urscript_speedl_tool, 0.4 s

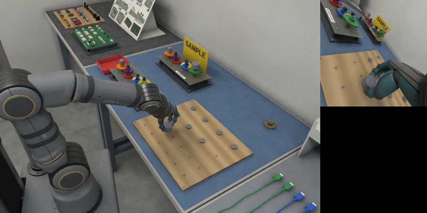R 32 628 658, 0 100 -1, 63 1 78, 28, tips 13 20 104, 20 60 105, 5 60 105. Base. Camera 669, 1 64 77, 100 -1 0

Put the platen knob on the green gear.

speedl(in_tool([0.163, 0.082, -0.088, 0.00, 0.00, 0.00]), a=5)
rq_move(213)
set_thumb([0.000, 0.000, 0.000])
set_index([0.000, 0.000, 0.000])
set_middle([0.000, 0.000, 0.000])
set_base([0.000, 0.000, 0.000])
